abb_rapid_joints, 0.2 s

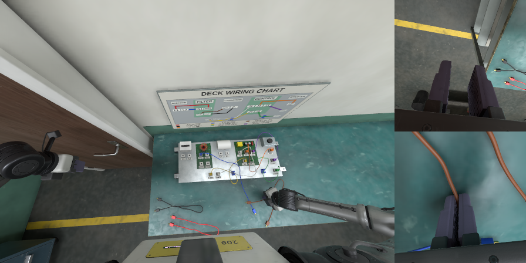R joints 5 74 -83 114 23 -38 139, 111 -389 20, -3 7 -100, -93 -37 0, 3. L joints 57 97 -75 132 81 -74 36, 300 450 337, 0 0 -100, 0 -100 0, 24. Torso joints 607. Base. Head -4 69. Camera 216 -3 851, 36 -2 -93, -6 -100 0
T_ROB_R: MoveAbsJ [5.3,74.3,-83.2,114.3,22.8,-38.3,138.8], vmax, fine, tool0;
T_ROB_R: g_MoveTo 2.8;
T_ROB_L: MoveAbsJ [57.4,97.3,-75.0,131.8,81.2,-74.3,36.4], vmax, fine, tool0;
T_ROB_L: g_MoveTo 24.0;
Set_torso [607.5];
Set_base [0.0,0.0,0.0];
Set_head [-3.6,68.8];

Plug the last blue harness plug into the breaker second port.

T_ROB_R: MoveAbsJ [11.0,78.3,-87.5,112.9,45.0,-27.3,120.0], vmax, fine, tool0;
T_ROB_R: g_MoveTo 0.0;
Set_base [0.0,-0.1,0.0];
